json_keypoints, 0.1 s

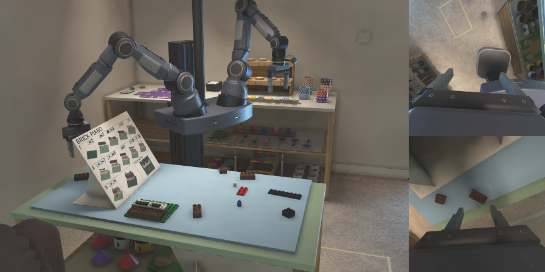R -37 -681 137, 0 0 -100, 16 -99 0, 62. L 271 264 317, 0 0 -100, 0 -100 0, 110. Base. Camera 1549 -1301 719, -73 61 -31, 65 76 -3
{"right": {"points": [-36.7, -680.9, 256.9, -43.8, -640.8, 136.8, -30.4, -721.8, 137.0]}, "left": {"points": [271.0, 263.8, 437.2, 270.9, 198.8, 317.2, 270.9, 328.8, 317.2]}, "base": [0.0, 0.0, 0.000]}

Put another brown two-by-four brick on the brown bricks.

{"right": {"points": [-36.0, -683.4, 225.0, -31.4, -642.9, 104.9, -41.6, -724.3, 105.1]}, "left": {"points": [271.4, 263.7, 437.2, 271.1, 198.7, 317.2, 271.1, 328.7, 317.2]}, "base": [0.2, 0.2, 0.000]}
